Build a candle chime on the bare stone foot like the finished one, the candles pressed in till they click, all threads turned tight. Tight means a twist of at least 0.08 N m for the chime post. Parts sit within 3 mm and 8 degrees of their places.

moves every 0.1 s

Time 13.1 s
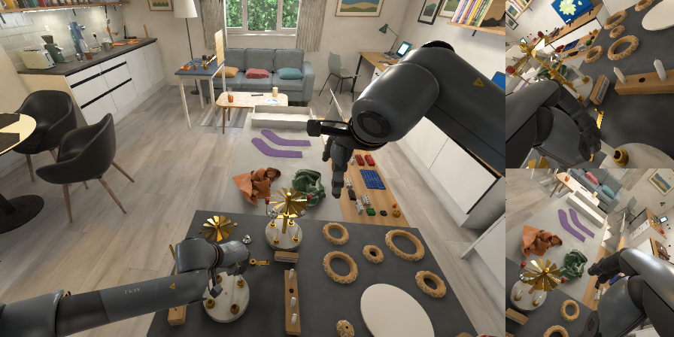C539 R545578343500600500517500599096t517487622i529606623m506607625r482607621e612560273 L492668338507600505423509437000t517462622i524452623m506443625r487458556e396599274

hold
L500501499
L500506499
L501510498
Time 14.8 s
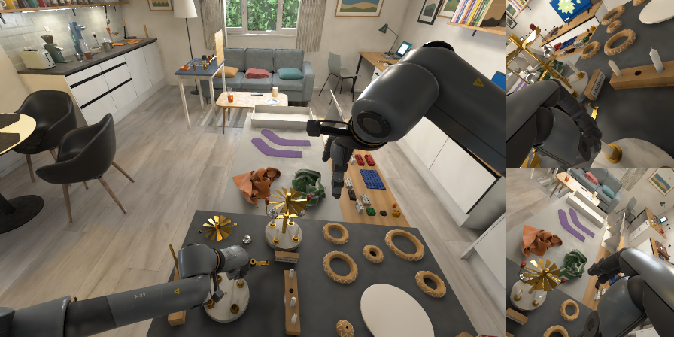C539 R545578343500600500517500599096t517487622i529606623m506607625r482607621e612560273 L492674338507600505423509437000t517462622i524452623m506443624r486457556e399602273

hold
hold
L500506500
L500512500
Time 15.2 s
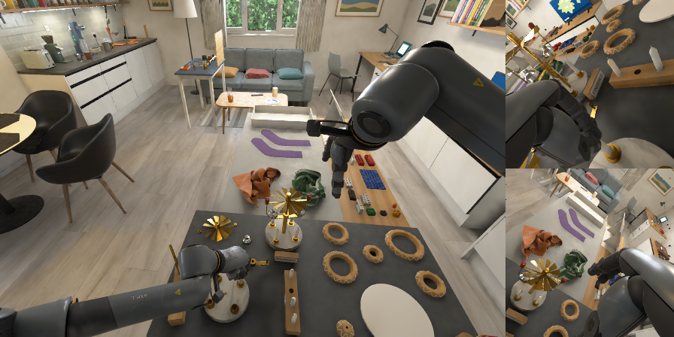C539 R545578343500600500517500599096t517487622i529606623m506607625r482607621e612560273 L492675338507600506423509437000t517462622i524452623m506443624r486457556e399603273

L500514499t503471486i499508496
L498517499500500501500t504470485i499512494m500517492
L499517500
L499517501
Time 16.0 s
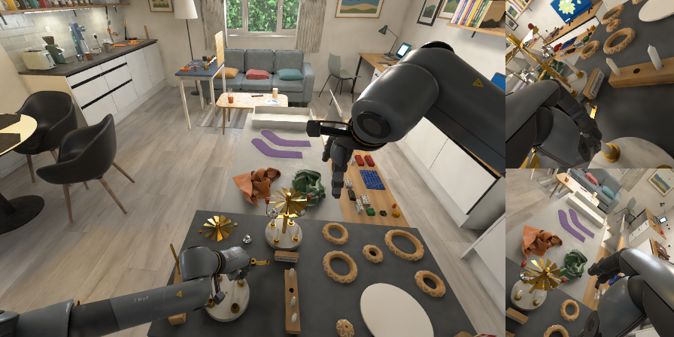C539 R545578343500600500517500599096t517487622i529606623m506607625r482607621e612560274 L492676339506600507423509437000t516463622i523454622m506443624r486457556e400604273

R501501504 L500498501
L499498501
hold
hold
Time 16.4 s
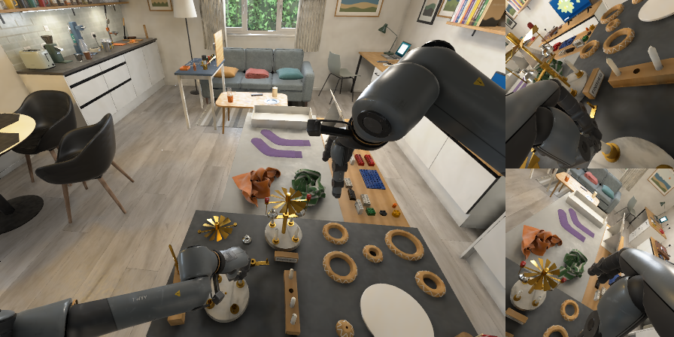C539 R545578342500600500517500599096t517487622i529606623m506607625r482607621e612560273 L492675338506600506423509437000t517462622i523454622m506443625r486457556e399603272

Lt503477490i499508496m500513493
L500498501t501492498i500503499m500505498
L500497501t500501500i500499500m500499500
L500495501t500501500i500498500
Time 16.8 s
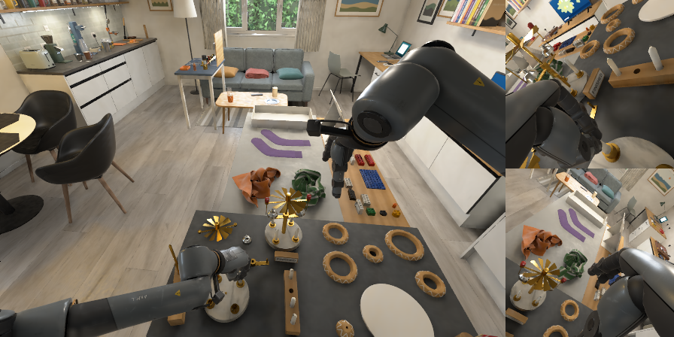C539 R545578342500600500517500599096t517487622i529606623m506607625r482607621e612560273 L492675338506600506423509437000t517464623i524453623m506441625r486457556e399603272

L500485500t500502500i500498500m500499500
L501476499t500502500i500498500m500499500
L505475498t500505500i501491501m500496499r500501502
L512480495t500511500i502483501m500490499r500501505
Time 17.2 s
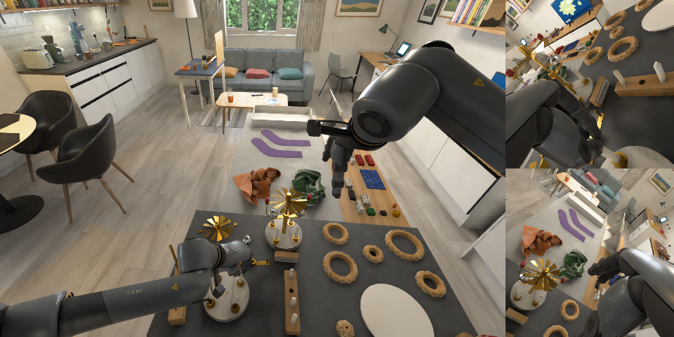C539 R545578342500600500517500599096t517487622i529606623m506607625r482607621e612560273 L494666338506600506423509437008t517467623i524448623m506438625r486458557e397600274

L526487489i501484502r500501505e510508505
L540494483i501487501m500494500r500501505e521519505
L550498479t500502501r500501505e531526504
L553501477i500496500r500501505e537528503
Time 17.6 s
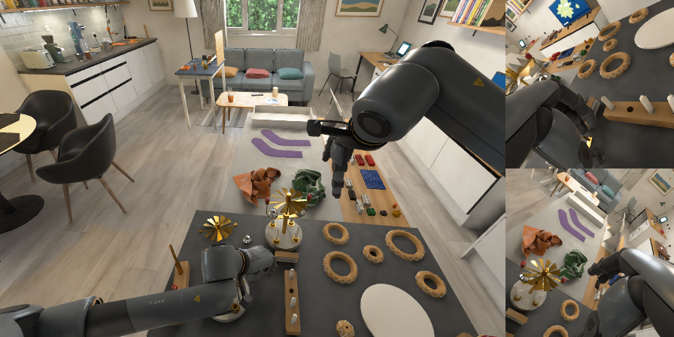C539 R545578342500600500517500599096t517487622i529606623m506607625r482607621e612560273 L511664330506600506423509437027t517476623i525432624m506431624r487459564e405607276

L552503477e539526502
L549505479e539523501
L538506484e532516500
L526507489e522511499
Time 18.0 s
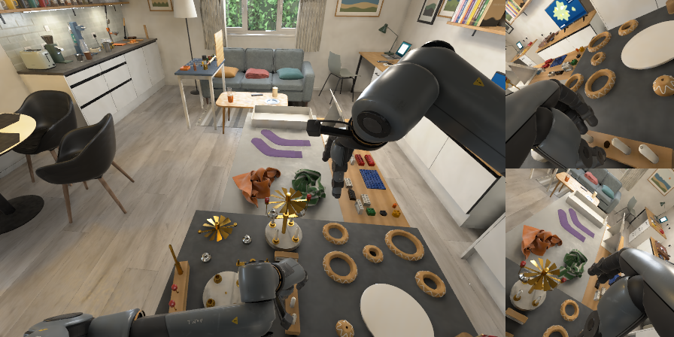C539 R545578342500600500517500599096t517487622i529606623m506607625r482607621e612560273 L530666322506600506423508437028t517475624i526431624m506431624r487459566e421617276

L512504494e511505498
R499500500 L503501498e503502499
hold
hold
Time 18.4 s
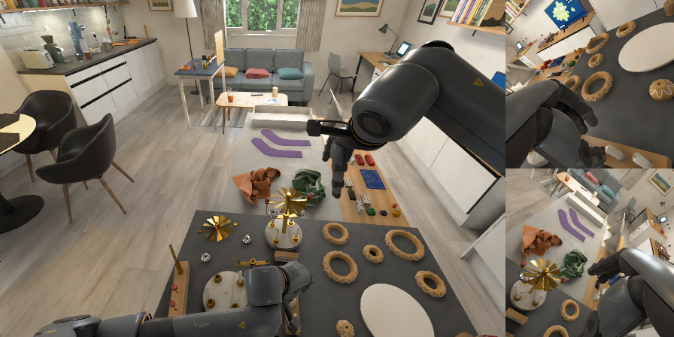C539 R545578342500600500517500599096t517487622i529606623m506607625r482607621e612560273 L532666321506600506423508437028t517475624i526431624m506431624r487459566e424618276

L500500500
hold
L500505499
L500513499
L499520499
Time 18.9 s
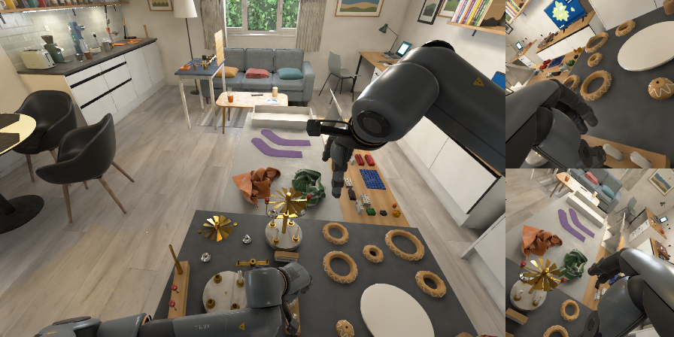C539 R545578342500600500517500599096t517487622i529606623m506607625r482607621e612560273 L532669321506600505423508437028t517475624i526431624m506431624r487459566e425619275

L499523500
L500522500
L500520500
L500515500
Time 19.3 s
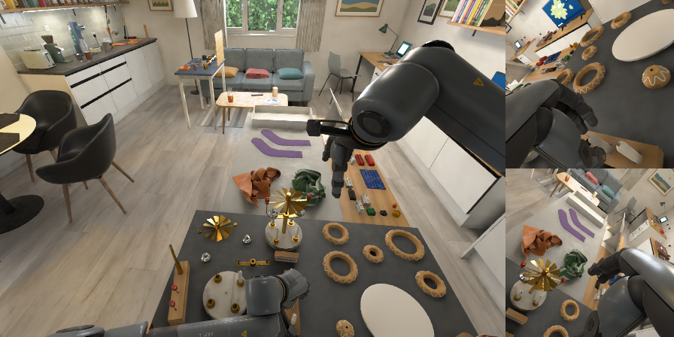C539 R545578342500600500517500599096t517487622i529606623m506607625r482607621e612560273 L532679321506600506423508437028t517475624i526431624m506431624r487459566e426620272

hold
hold
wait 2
Lt500496500i500501500m500503500
Lt500494500i500504500m500505500
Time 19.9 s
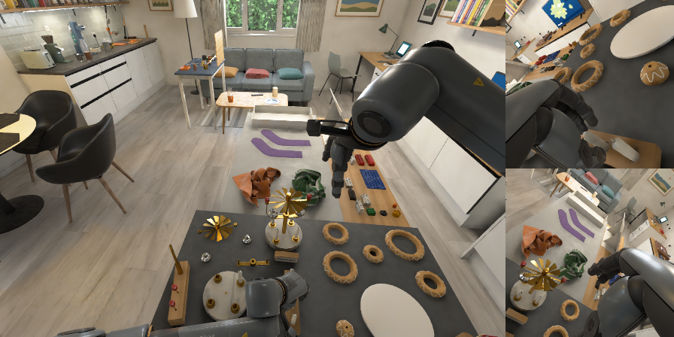C539 R545578342500600500517500599096t517487622i529606623m506607625r482607621e612560273 L532680321506600506423508437027t517475624i526431624m506431625r487459566e427621272

Lt500494500
Lt500495500i500504500m500505500
Lt500495500i500504500m500505500
Lt500495500m500505500
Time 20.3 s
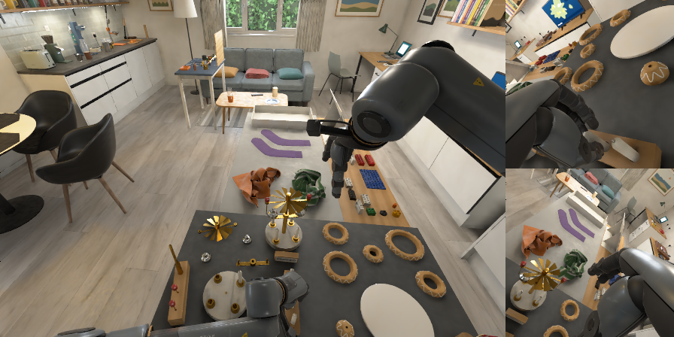C539 R545578342500600500517500599096t517487622i529606623m506607625r482607621e612560273 L532680321506600506423508437015t517468624i525436624m506438625r487459566e427621272

Lt500495500i500504500m500505500
Lt500495500i500504500m500505500
Lt500495500m500505500
Lt500500499i500504500m500500499
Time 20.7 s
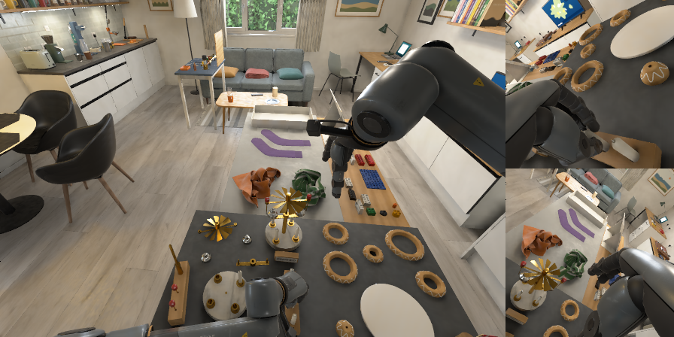C539 R545578342500600500517500599096t517487622i529606623m506607625r482607621e612560273 L532680321506600506423508437006t517464624i525440624m506442625r487459566e427621272

Lt500500499i500504500m500499499
Li500504500
Lt501491497i500501499m500505498
Lt502479493i500506497m500510496r500500498
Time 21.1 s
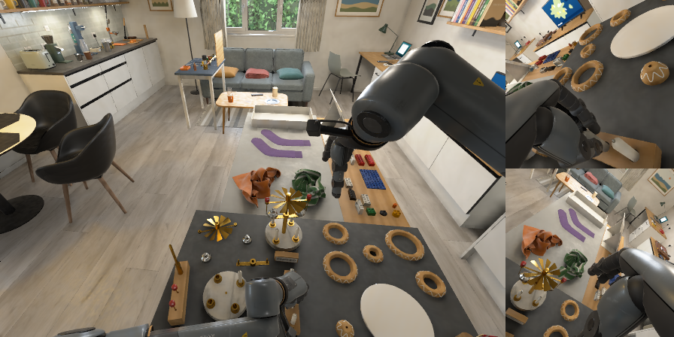C539 R545578342500600500517500599096t517487622i529606623m506607625r482607621e612560273 L532680321506600506423508437006t517464624i524443625m506442624r487459566e427621272

L500498500t503475490i499508496m500512495r500500497
L500488500t503475490i499511496m500512495
L499478500m500513494r500500497e494494506
L496474499t502476489i499512495m500514493r500500497e490493507
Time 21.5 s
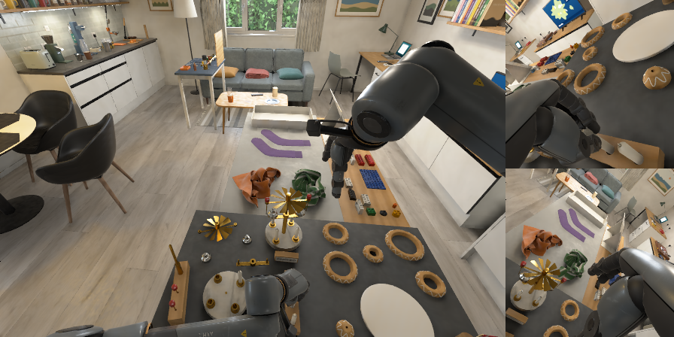C539 R545578342500600500517500599096t517487622i529606623m506607625r482607621e612560273 L532676321507600506423509437001t518460623i524442624m506442625r487459563e425620273

L489477499500499500500t502476489i499513495e485493504
L473482499t503475489r500500497
L457488498t503473487i499514494m500515492
L446494497t504471486m500516492r500499497
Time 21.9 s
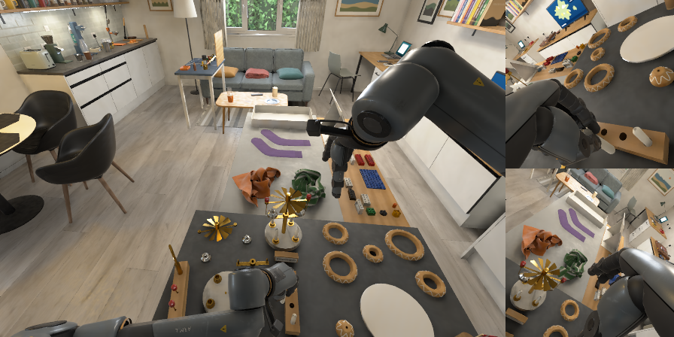C539 R545578342500600500517500599096t517487622i529606623m506607625r482607621e612560273 L520667320506600506424509436001t517460623i524443624m506442624r487459560e414615272

L442496497t504468484i499516493m500518491
L441499496m500518490r500499498
L445501497499500500500t504469484r500499498
L457503498
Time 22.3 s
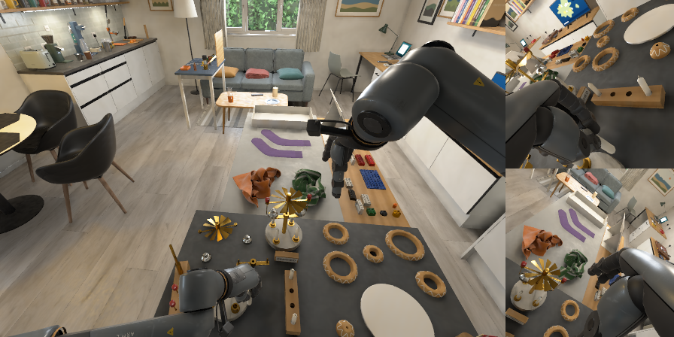C539 R545578342500600500517500599096t517487622i529606623m506607625r482607621e612560273 L496667319507600506424509436001t517460623i524443624m506442625r487458557e395603264

L470504499500500500500
L485504499
hold
L500500500
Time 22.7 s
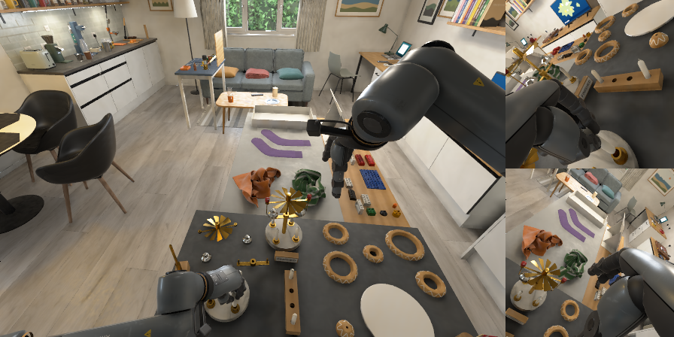C539 R545578342500600500517500599096t517487622i529606623m506607625r482607621e612560273 L488668319507600506423509436001t517460623i524443624m506442625r486457556e389598261

hold
L500501500
L500506500
L499511499
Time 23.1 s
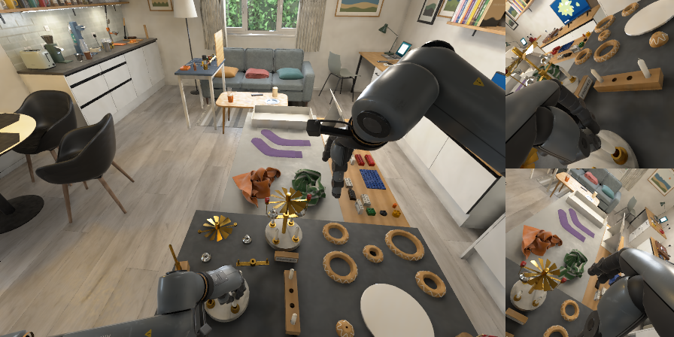C539 R545578342500600500517500599096t517487622i529606623m506607625r482607621e612560273 L488669319507600506423509436001t517460623i524443624m506442625r486457556e390598261

L499509499500500501500
L500503500
hold
hold
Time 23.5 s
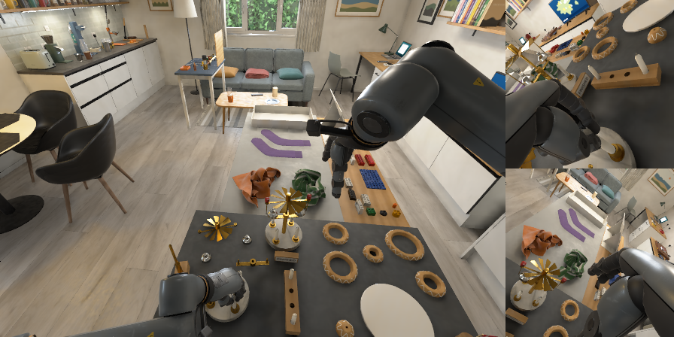C539 R545578342500600500517500599096t517487622i529606623m506607625r482607621e612560273 L488671319506600506423508436001t517460623i524443624m506442625r486457556e390599260

L500500501
L501501501
L501502502m500519489
L500504502
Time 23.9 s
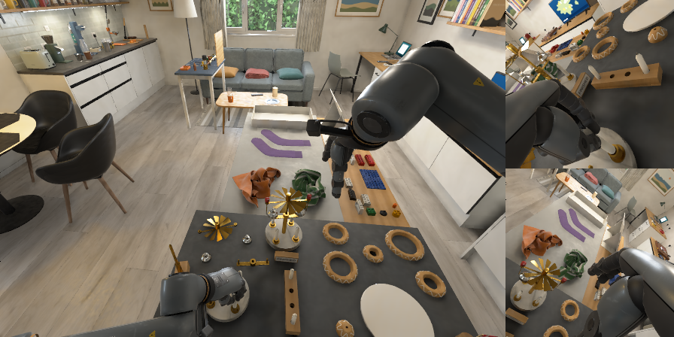C539 R545578342500600500517500599096t517487622i529606623m506607625r482607621e612560273 L488672319506600506423508436001t517460623i524443624m506442625r486457556e391600261

L500506501
L500508499
L500506499
Le500499502
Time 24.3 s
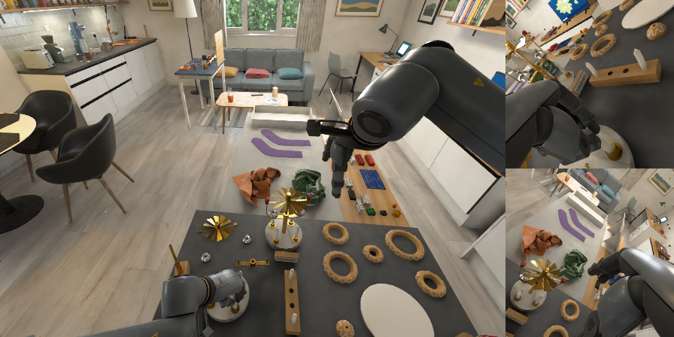C539 R545578342500600500517500599096t517487622i529606623m506607625r482607621e612560273 L488674319506600506423508436001t517460623i524443624m506442624r486457556e392601260

hold
hold
L500506500
L500512500
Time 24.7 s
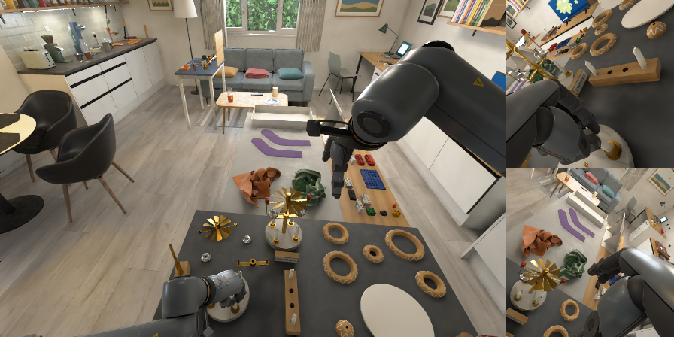C539 R545578342500600500517500599096t517487622i529606623m506607625r482607621e612560273 L488676320506600506423509436000t517460623i524443624m506443624r486457556e392601261

L500514499t503470485
L498517499t505468483m500517492
L499517500
hold
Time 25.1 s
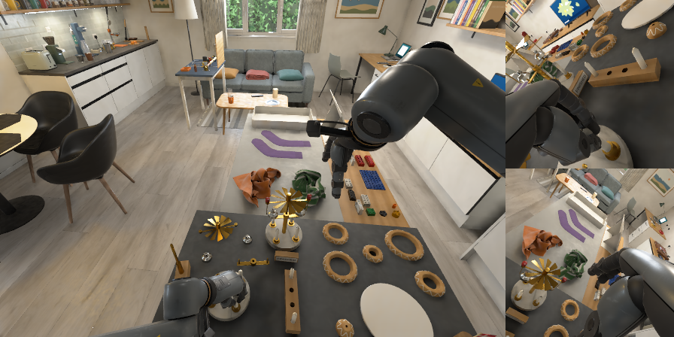C539 R545578343500600500517500599096t517487622i529606623m506607625r482607621e613560275 L489676321507599508423510437000t518460623i524444623m506443624r486457556e393603261

hold
hold
L498506500
L498498501
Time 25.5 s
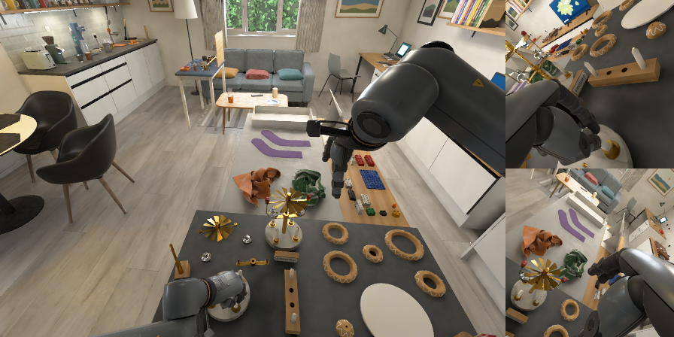C539 R545578343500600500517500599096t517487622i529606623m506607625r482607621e612560274 L488676320506600507423509436000t518459623i524443624m506442625r486457556e392602260

L499497501
hold
hold
L499498501
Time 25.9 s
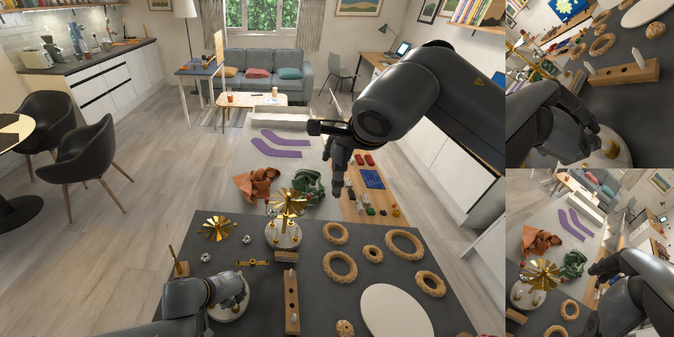C539 R545578343500600500517500599096t517487622i529606623m506607625r482607621e612560273 L488676319506600506423508436000t518460623i524443624m506443625r486457556e392601260

Lt503475488i499512495m500513493
Lt501491497i500504499m500505498
L500497501t500501500i500499500m500499500
Lt500501500i500499500m500498500
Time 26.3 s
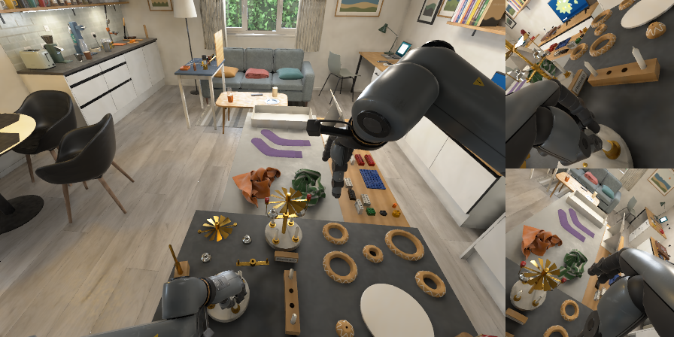C539 R545578342500600500517500599096t517487622i529606623m506607625r482607621e612560273 L488675319506600506423508436004t518462623i525441624m506442625r486457556e392601260

L499495501t500501500i500498500m500498500
L499485501t500501500i500498500m500498500
L501477500t500506500i500495500m500495500r500501502
L506476498t499514499i501488499m500490499r500501505
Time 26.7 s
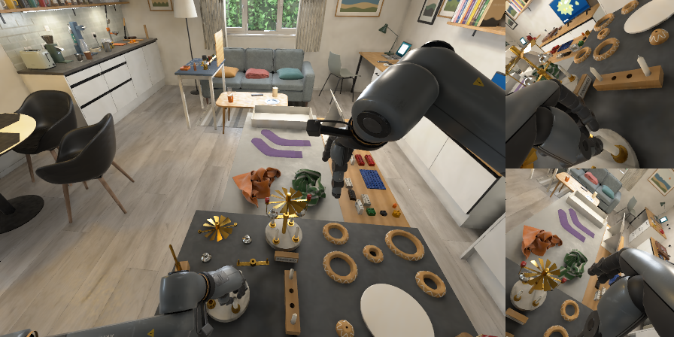C539 R545578342500600500517500599096t517487622i529606623m506607625r482607621e612560273 L488668319506600506423508436011t518465623i525437624m506438625r487458557e390599261

L513480497t499512500i501491500r500500506
L529487494i500496500r500501505
L544494490m500498500r500501505e526526511
L553498489500500499500r500501504e535532512
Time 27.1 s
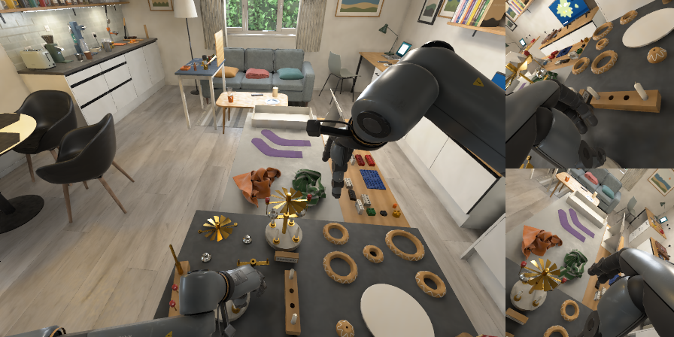C539 R545578342500600500517500599096t517487622i529606623m506607625r482607621e612560273 L503664316506600506424509436029t517476623i526431624m506430624r487459564e396604265

L556500488r500501503e541533511
L557503488
L553504489r500500501
L541505491
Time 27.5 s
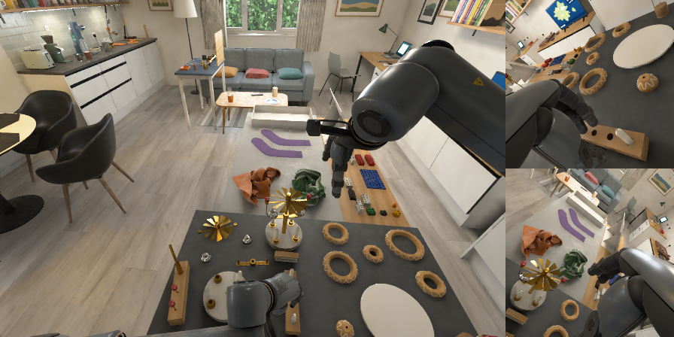C539 R545578342500600500517500599096t517487622i529606623m506607625r482607621e612560273 L526665311507600505424509436029t517476623i526431624m506430624r487460566e415617269

L527506493
L513504496
L503502499
hold
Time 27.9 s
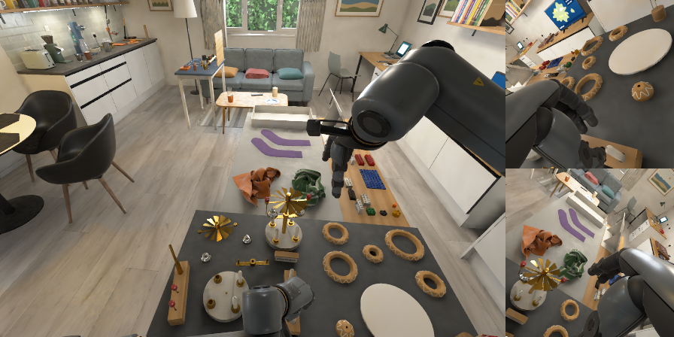C539 R545578342500600500517500599096t517487622i529606623m506607625r482607621e612560273 L531666310507600506424509436029t517476623i526431624m506430624r487460567e422620269

hold
L500508500
L500517499500501500500
L499523499
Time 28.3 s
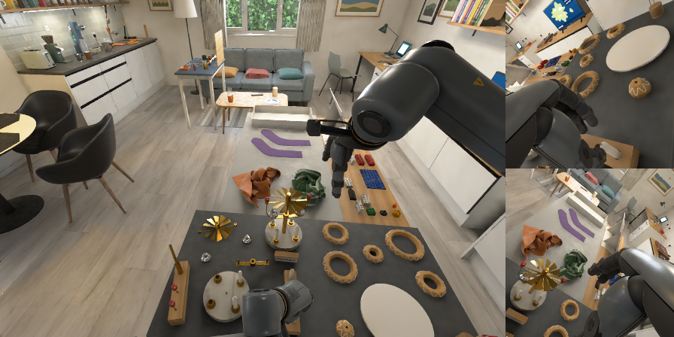C539 R545578342500600500517500599096t517487622i529606623m506607625r482607621e612560273 L531671310507600505423509437029t517476623i526431624m506430624r487460567e422621268

L499523500
L500522500
L500518500
L500511500
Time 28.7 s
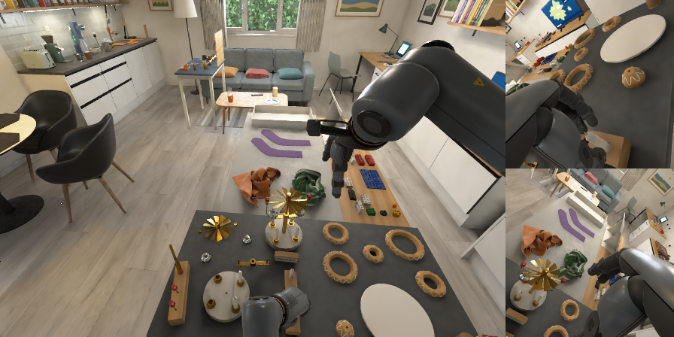C539 R545578342500600500517500599096t517487622i529606623m506607625r482607621e612560273 L531680310507600505423509437029t517476623i526431624m506430624r487460567e424622266

hold
hold
hold
L500499499t500495500i500504500m500504500
L500499498
